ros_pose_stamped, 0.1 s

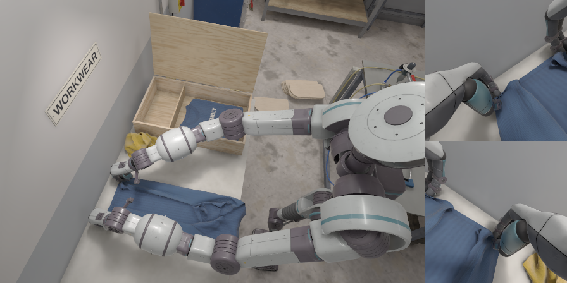R 944 9 869, 5 1 -100, 100 6 5, 1, tips 23 51 149, 30 72 153, 6 74 152. L 941 237 872, 5 1 -100, -100 5 -5, 8, tips 22 -46 151, 30 -73 153, 6 -75 153. Base. Camera 460 500 2146, 5 -54 -84, -98 -19 6
right_pose: {position: {x: 0.9439, y: 0.0090, z: 0.8690}, orientation: {x: 0.686, y: 0.727, z: 0.019, w: 0.016}}
right_gripper: {position: 0.0012}
right_thumb: {thumb_x: 0.0226, thumb_y: 0.0514, thumb_z: 0.1494}
right_index: {index_x: 0.0296, index_y: 0.0716, index_z: 0.1527}
right_middle: {middle_x: 0.0057, middle_y: 0.0743, middle_z: 0.1521}
left_pose: {position: {x: 0.9407, y: 0.2374, z: 0.8716}, orientation: {x: -0.691, y: 0.723, z: -0.015, w: 0.020}}
left_gripper: {position: 0.0078}
left_thumb: {thumb_x: 0.0223, thumb_y: -0.0460, thumb_z: 0.1510}
left_index: {index_x: 0.0298, index_y: -0.0730, index_z: 0.1533}
left_middle: {middle_x: 0.0057, middle_y: -0.0753, middle_z: 0.1533}
base: {forward: 0.0000, left: 0.0000, turn_left: 0.000}

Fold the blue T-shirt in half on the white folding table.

right_pose: {position: {x: 0.9444, y: 0.0084, z: 0.8653}, orientation: {x: 0.687, y: 0.727, z: 0.018, w: 0.015}}
right_gripper: {position: 0.0057}
right_thumb: {thumb_x: 0.0216, thumb_y: 0.0463, thumb_z: 0.1515}
right_index: {index_x: 0.0297, index_y: 0.0720, index_z: 0.1536}
right_middle: {middle_x: 0.0057, middle_y: 0.0751, middle_z: 0.1539}
left_pose: {position: {x: 0.9415, y: 0.2379, z: 0.8671}, orientation: {x: -0.691, y: 0.723, z: -0.015, w: 0.019}}
left_gripper: {position: 0.0117}
left_thumb: {thumb_x: 0.0214, thumb_y: -0.0425, thumb_z: 0.1515}
left_index: {index_x: 0.0298, index_y: -0.0747, index_z: 0.1540}
left_middle: {middle_x: 0.0057, middle_y: -0.0754, middle_z: 0.1543}
base: {forward: 0.0001, left: -0.0001, turn_left: 0.000}
